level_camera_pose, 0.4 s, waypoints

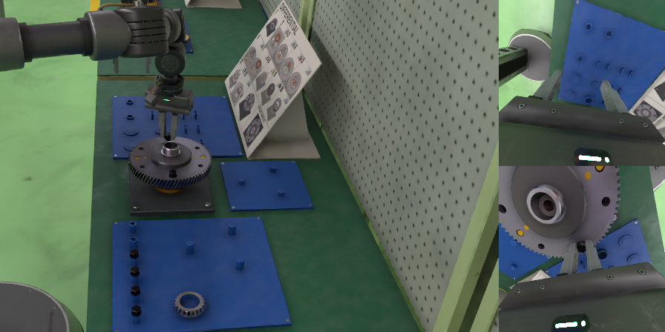R -127 880 1457, 0 100 0, -98 0 19, 16. L -252 826 1701, 0 100 0, 98 0 21, 75. Base. Camera 987, 5 55 83, 100 -9 0
R468720614500600500402500519016 L437707675500600500598500521075 B500500500

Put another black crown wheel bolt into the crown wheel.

R468720614500600500464500593010
